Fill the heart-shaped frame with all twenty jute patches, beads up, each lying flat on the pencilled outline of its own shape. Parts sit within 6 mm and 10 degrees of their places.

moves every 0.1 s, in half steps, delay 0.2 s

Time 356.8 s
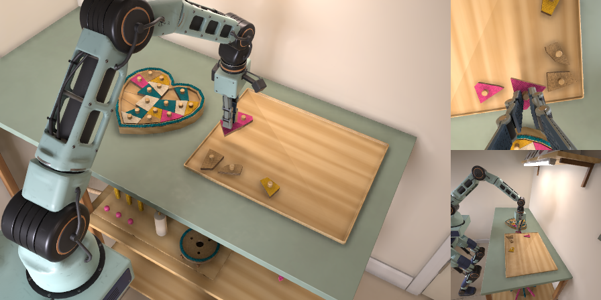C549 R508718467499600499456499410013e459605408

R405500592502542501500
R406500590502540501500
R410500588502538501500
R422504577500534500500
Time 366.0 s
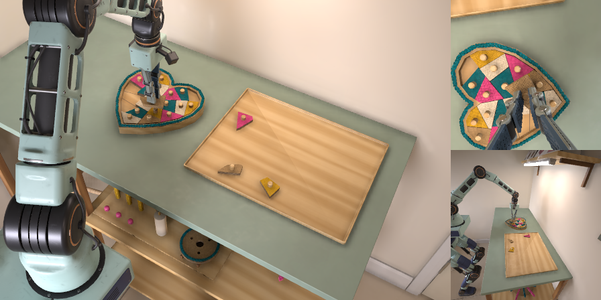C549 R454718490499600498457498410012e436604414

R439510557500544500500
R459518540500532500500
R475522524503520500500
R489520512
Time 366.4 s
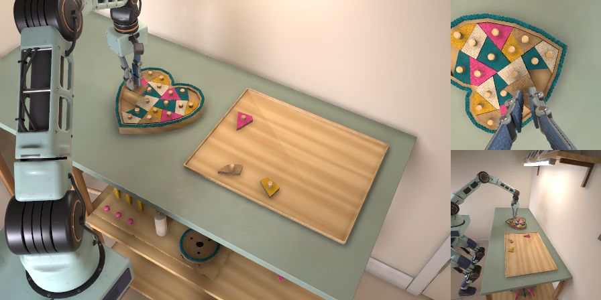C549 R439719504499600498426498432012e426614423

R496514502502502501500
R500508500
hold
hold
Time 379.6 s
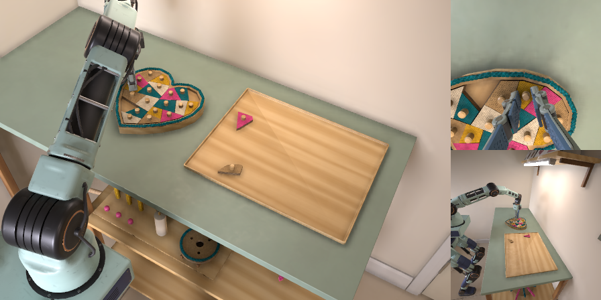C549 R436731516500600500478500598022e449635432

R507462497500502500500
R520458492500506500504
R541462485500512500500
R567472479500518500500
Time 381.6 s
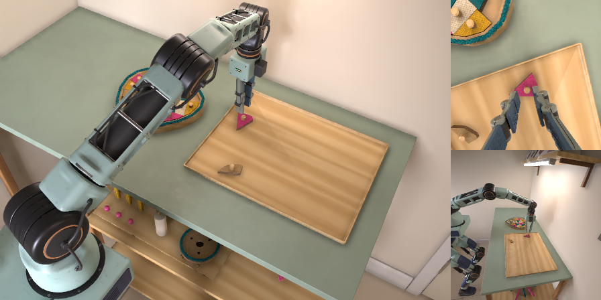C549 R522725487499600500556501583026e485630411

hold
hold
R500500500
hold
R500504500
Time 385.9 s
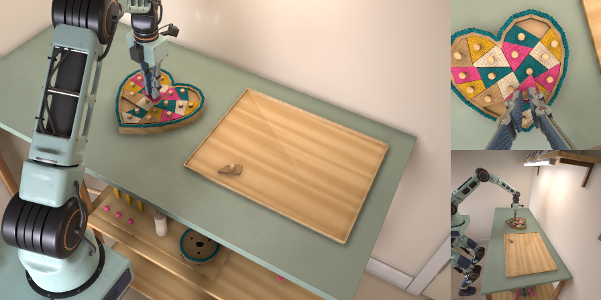C549 R453718493501600498575499434013e444607416

R450516504499536502500
R470522503499522502500e490510510
R486522502500510500500e500508507
R496516499
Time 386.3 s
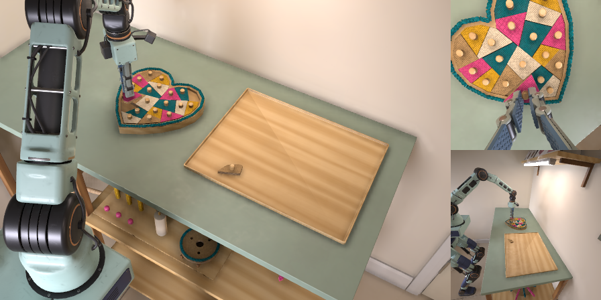C549 R436720495500600498544499410013e433607418

R498510499502500501500
hold
hold
hold
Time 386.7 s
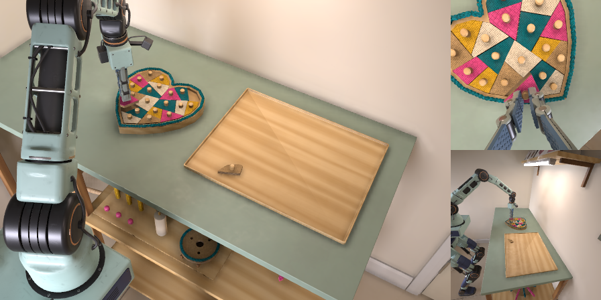C549 R435724495500600499539499408013e434609419

R500502503498502499500
R500508503
R499514502
R499516502501500498500
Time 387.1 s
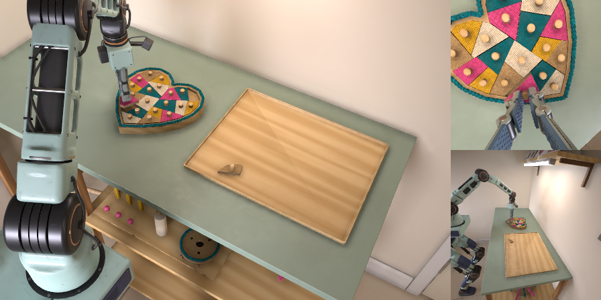C549 R435724495500600498539499408013e434609419

R500516500
R500516500
R500516500
R500514500
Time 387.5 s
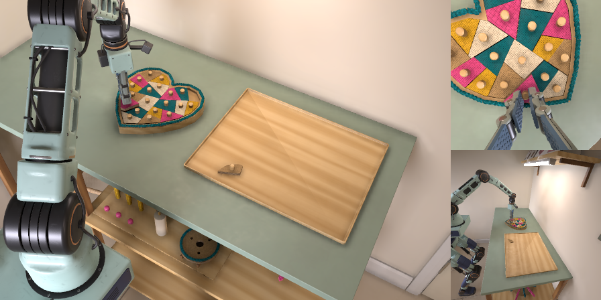C549 R434727495501600499539498408013e433610420

R500512500
R500510500
hold
hold
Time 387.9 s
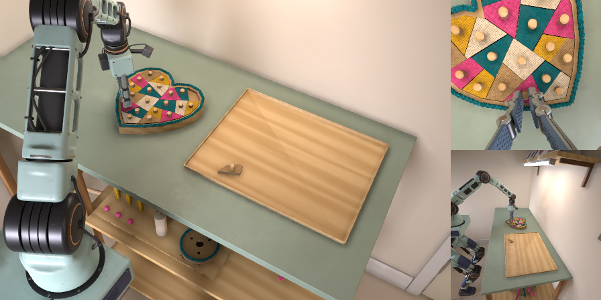C549 R434730495501600499539498408013e433612421

R500502500500502500510
R500502500500500500509
hold
hold
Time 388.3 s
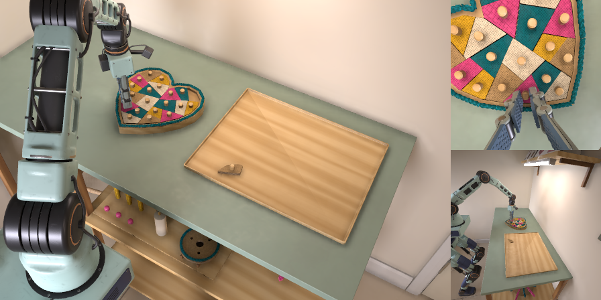C549 R434731495501600499538499408020e433612421

R500498500
R500490500
R500482500
R504470498
R510462493500496500504
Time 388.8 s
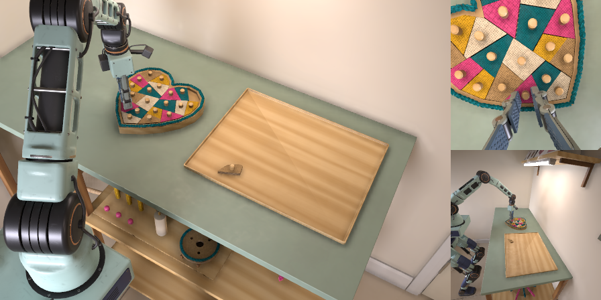C549 R434730495501600499539499408022e433611421

R526460481500486500500
R541466470499478502500
R562478456499468502500
R580488444500458500500
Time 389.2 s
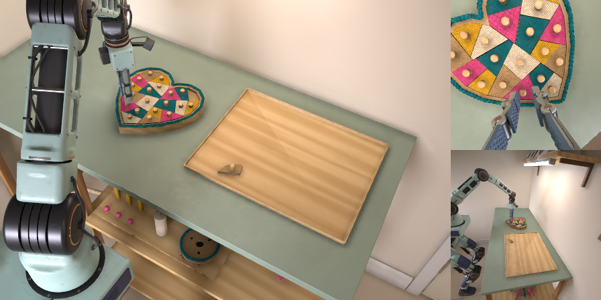C549 R437722493501600499543499410026e434607417

R591496435500450500500
R596500431498446499500
R600502429498446499500
R600500429499446502500
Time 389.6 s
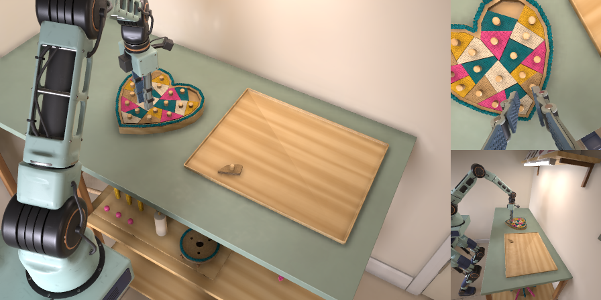C549 R453719482500600500568500427026e444600409

R600500429499446502500
R599500428498446499500
R597500430498446499500
R599500431498446499500
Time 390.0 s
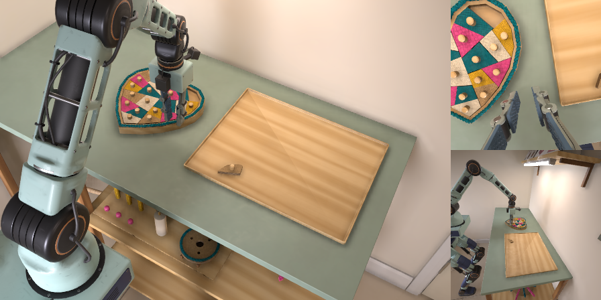C549 R475719466500600500592500460026e455596398

R599502431498446499500
R592502433500448500500
R582510441499454502500
R567520452497464500500
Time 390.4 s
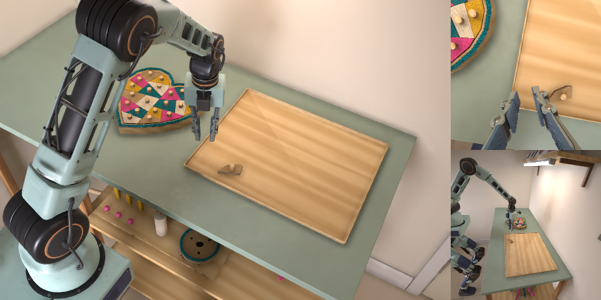C549 R497719451500600500600500500026e465594389

R549528466498474499500
R528532481501484498500
R514528491501492498500
R505520496
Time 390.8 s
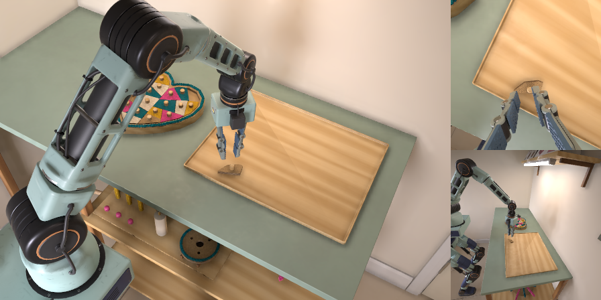C549 R512723441499600499596501528026e474596384

hold
R500502500
hold
hold
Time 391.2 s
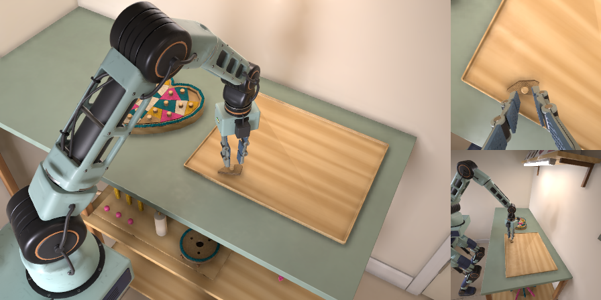C549 R514727439500600500595500531026e476598384

R498506499
R496512495
R496520495
R498526496
R500528500
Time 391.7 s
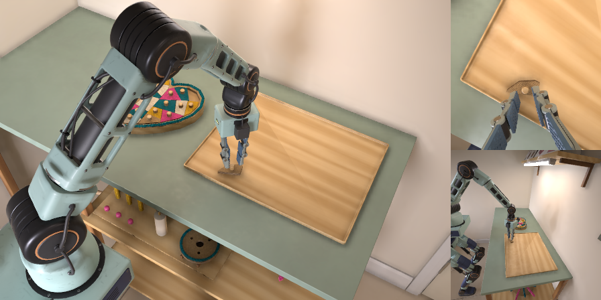C549 R513729439500600500595500531026e477599385

R500524500
R500514500
R500508500
hold
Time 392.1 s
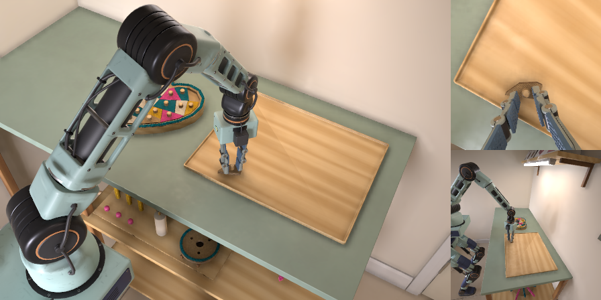C549 R513734439500600500595500531026e479601386

hold
R500504500500500500474
hold
hold
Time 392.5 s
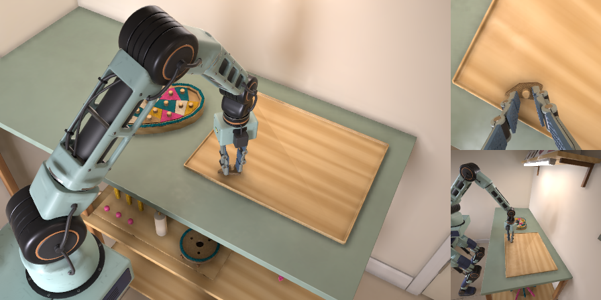C549 R513735438500600500595500531026e479601387

hold
hold
hold
hold
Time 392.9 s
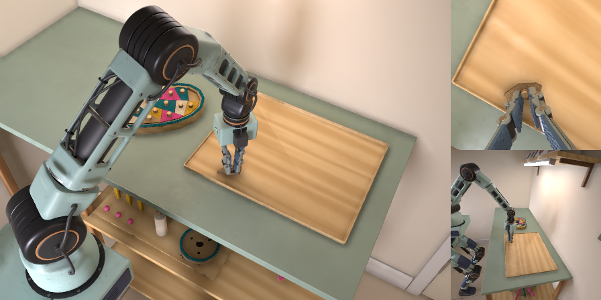C549 R513735438500600500595500531013e479601387

hold
R500492500
R499478502
R496460509500504500500
R492450519500510500500
R485446538500522500500
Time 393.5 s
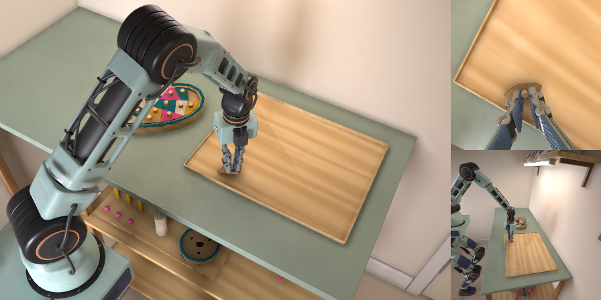C549 R513733439500600500595500531012e478600386

R475448559500532500500
R465458583497544500500
R458472600499554502500e479518554
R455488611500560500500e480528562
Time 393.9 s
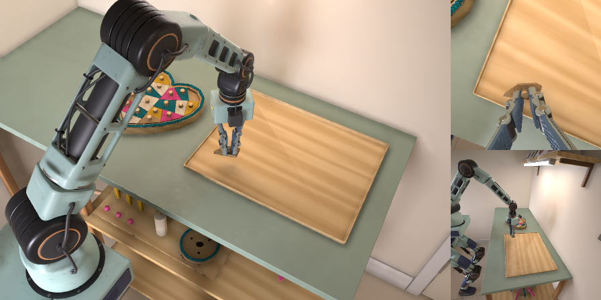C549 R510722446500600500599500516012e472597387

R453496614501562498500e475536569
R451500615501564498500
R451500615503562500500
R451498615503562500500
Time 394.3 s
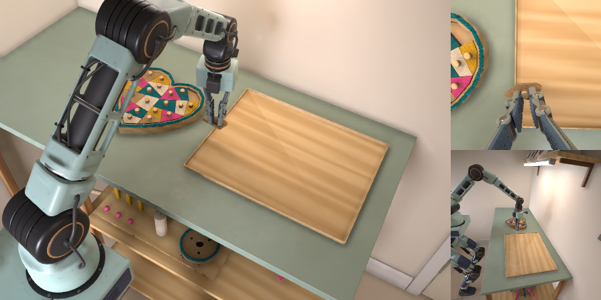C549 R500718470500600498596500472012e467603401

R453500609501560498500
R458504596501552498500
R464510580503544500500
R476516557503532500500
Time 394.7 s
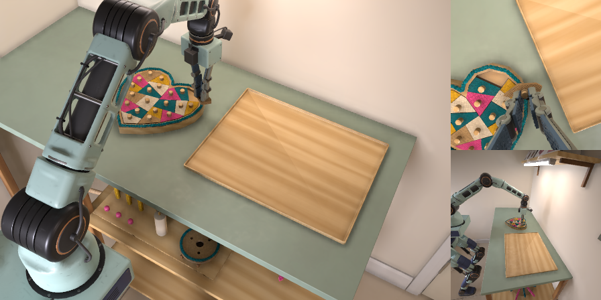C549 R489718494500600498573499432012e461616418

R488520533503518500500
R496520516503508500500
R498516506
R500508500
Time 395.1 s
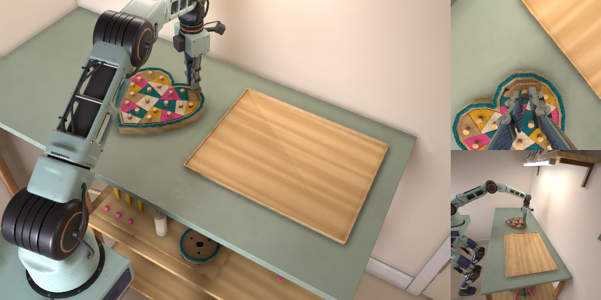C549 R484721507500600498554499416012e457628427

R500502500500500500500
hold
hold
R504502498
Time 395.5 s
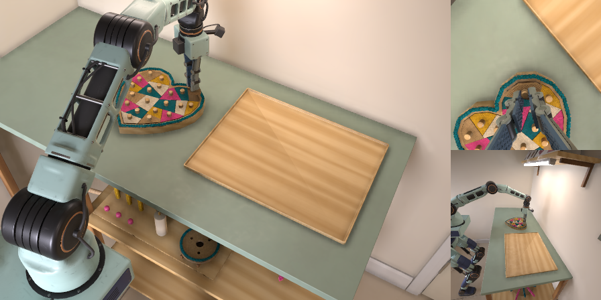C549 R483723508500600499553499415012e457628427

R508504499501500498500
R513510499
R510514500501500498500
R508516499501500498500
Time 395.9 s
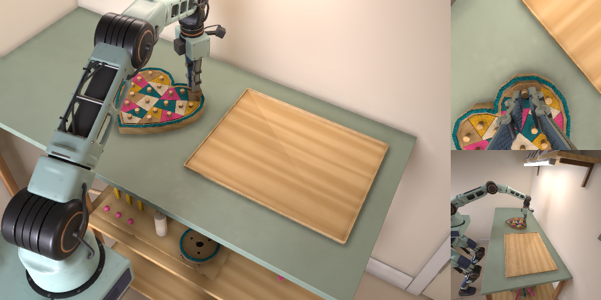C549 R485724508501600500553499415012e457628427

R506514499
R503514500
R500514500
R500514500
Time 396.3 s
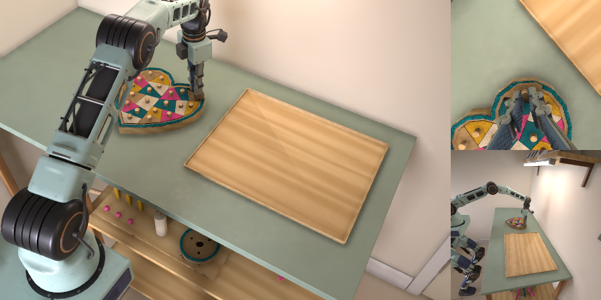C549 R486727507502600500553499415012e458629427

R500516500
R500520500
R500524500
hold
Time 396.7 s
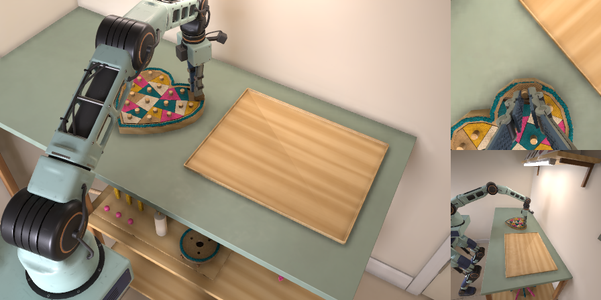C549 R486728507502600501553499415012e458630428

hold
R500514500
R500506500
R500496500
R500488500
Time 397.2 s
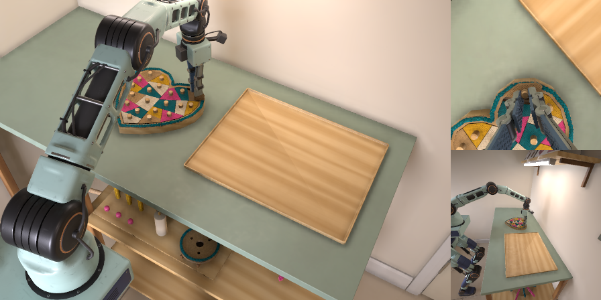C549 R486728507502600501553499415012e457630428

R500484500
R500488500
hold
hold
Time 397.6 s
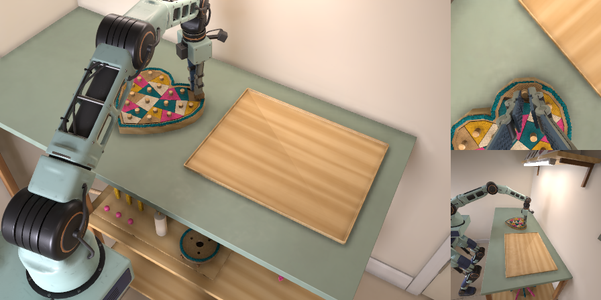C549 R486726507502600500553499415012e458629427

hold
R503502500499500502500
R507504500499500504500
R509506501499500504500
R509510501498500503500
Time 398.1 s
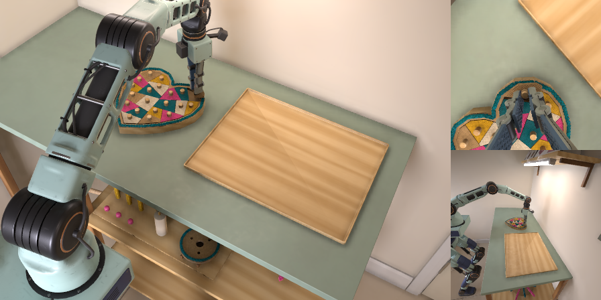C549 R486726507501600500553499415012e458629427

R504512501
R503512500499500502500
R501512498
R501514498
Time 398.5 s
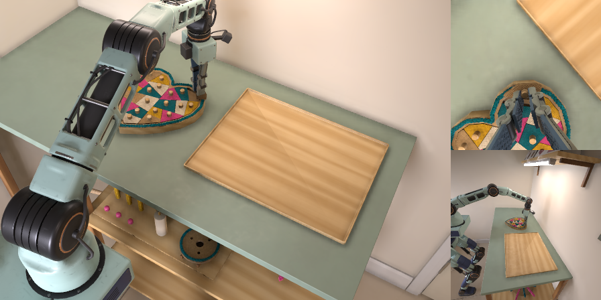C549 R488728507499600499553500415012e460633428

R500520500
R500526500
R500530500
R501534498
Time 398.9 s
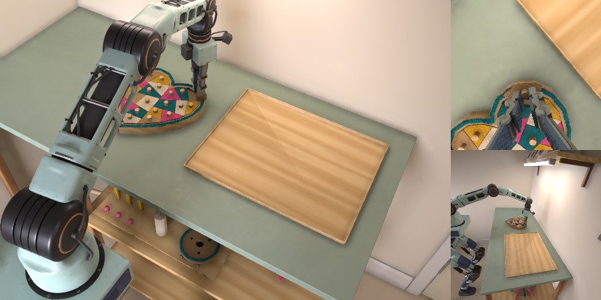C549 R488728507498600499553500415012e460634428

hold
hold
R501524498
R501514498
R501506498
